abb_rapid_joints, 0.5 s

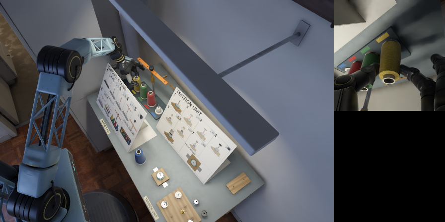R joints -48 49 5 78 -33 56 10, 645 564 922, 32 -22 -92, 48 88 -4, 35, tips 0 -30 175, 30 96 176, 0 29 178, -30 95 176. Torso joints 492. Base. Camera 419 -375 1982, 23 51 -83, 90 -44 -2
MoveAbsJ [-48.5,49.4,5.1,78.4,-33.3,55.6,9.9], vmax, fine, tool0;
g_MoveTo 35.1;
Set_thumb [0.0,-29.6,175.4];
Set_index [30.3,95.9,176.1];
Set_middle [0.0,28.7,177.7];
Set_ring [-30.3,94.7,176.2];
Set_torso [491.8];
Set_base [0.0,0.0,0.0];

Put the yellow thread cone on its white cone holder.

g_MoveTo 42.4;
Set_thumb [0.0,-34.5,175.6];
Set_index [30.3,95.6,176.2];
Set_middle [0.0,33.0,178.1];
Set_ring [-30.3,94.1,175.8];
Set_base [0.0,0.1,0.0];
